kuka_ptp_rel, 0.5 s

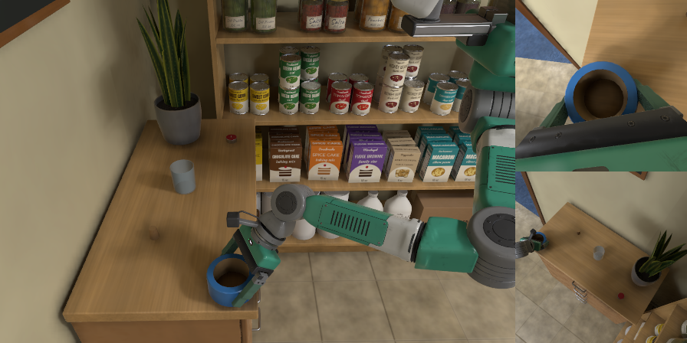R joints -73 79 98 105 -43 -64 117, 576 213 24, 59 22 -77, 35 -94 0, 103. Torso joints 312. Base. Camera 525 720 696, -2 -80 -60, -100 3 -1

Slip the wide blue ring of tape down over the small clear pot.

PTP_REL {A1 2.08, A2 3.99, A3 -3.97, A4 1.31, A5 -6.15, A6 -1.35, A7 3.35}
GRIP(88.0)
